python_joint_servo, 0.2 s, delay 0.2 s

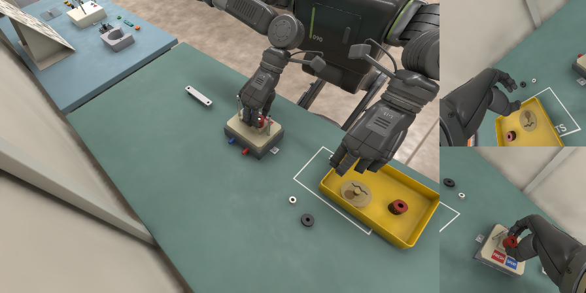R joints 124 16 -101 112 -107 82 -81, 469 21 104, 0 0 -100, 100 -1 0, 22, tips 14 28 124, 24 65 125, 7 66 125, -10 43 56, -22 42 51. L joints 143 64 -113 121 -97 73 -123, 481 262 167, 0 0 -100, -100 1 0, 27, tips 15 -26 124, 23 -68 125, 7 -68 125, -10 -40 66, -22 -39 59. Torso joints 176. Base. Camera 795 287 606, -31 -47 -83, -71 69 -13
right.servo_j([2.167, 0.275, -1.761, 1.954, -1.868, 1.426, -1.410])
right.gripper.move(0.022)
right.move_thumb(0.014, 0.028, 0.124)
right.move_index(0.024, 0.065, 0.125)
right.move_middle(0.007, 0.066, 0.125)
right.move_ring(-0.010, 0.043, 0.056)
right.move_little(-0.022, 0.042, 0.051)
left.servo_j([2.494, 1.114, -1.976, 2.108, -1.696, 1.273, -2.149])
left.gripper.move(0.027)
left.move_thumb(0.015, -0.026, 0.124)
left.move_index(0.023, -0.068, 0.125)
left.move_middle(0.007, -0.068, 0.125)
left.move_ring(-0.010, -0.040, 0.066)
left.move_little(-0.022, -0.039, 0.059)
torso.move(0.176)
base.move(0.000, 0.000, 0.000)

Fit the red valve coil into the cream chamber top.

right.servo_j([2.166, 0.275, -1.762, 1.953, -1.868, 1.425, -1.411])
right.gripper.move(0.009)
right.move_thumb(0.014, 0.030, 0.124)
right.move_index(0.024, 0.064, 0.125)
right.move_middle(0.007, 0.066, 0.124)
right.move_ring(-0.011, 0.043, 0.056)
left.servo_j([2.434, 1.081, -1.992, 2.092, -1.752, 1.224, -2.116])
left.gripper.move(0.028)
left.move_ring(-0.011, -0.040, 0.066)
left.move_little(-0.021, -0.039, 0.059)
